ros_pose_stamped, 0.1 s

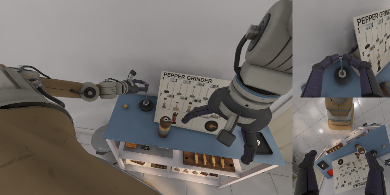R 283 30 406, 0 0 -100, 0 100 0, 126, tips 0 -74 146, 0 74 147. L 473 411 199, 88 -8 -46, -9 -100 0, 7, tips 0 11 146, 0 -13 146. Base. Head 41 49. Camera 74 55 712, 49 43 -76, 66 -75 0
right_pose: {position: {x: 0.2831, y: 0.0296, z: 0.4059}, orientation: {x: 0.000, y: -1.000, z: 0.001, w: 0.001}}
right_gripper: {position: 0.1261}
right_thumb: {thumb_x: 0.0000, thumb_y: -0.0744, thumb_z: 0.1461}
right_index: {index_x: 0.0000, index_y: 0.0736, index_z: 0.1467}
left_pose: {position: {x: 0.4727, y: 0.4105, z: 0.1990}, orientation: {x: 0.854, y: -0.038, z: 0.519, w: 0.021}}
left_gripper: {position: 0.0074}
left_thumb: {thumb_x: 0.0000, thumb_y: 0.0113, thumb_z: 0.1459}
left_index: {index_x: 0.0000, index_y: -0.0127, index_z: 0.1464}
base: {forward: 0.0000, left: 0.0000, turn_left: 0.000}
head: {pan: 0.718, tilt: 0.856}

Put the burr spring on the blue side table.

right_pose: {position: {x: 0.2828, y: 0.0295, z: 0.4061}, orientation: {x: 0.000, y: -1.000, z: 0.000, w: 0.001}}
left_pose: {position: {x: 0.4516, y: 0.4057, z: 0.1922}, orientation: {x: 0.854, y: -0.023, z: 0.519, w: 0.012}}
left_gripper: {position: 0.0000}
left_thumb: {thumb_x: 0.0000, thumb_y: 0.0015, thumb_z: 0.1419}
left_index: {index_x: 0.0000, index_y: 0.0019, index_z: 0.1405}
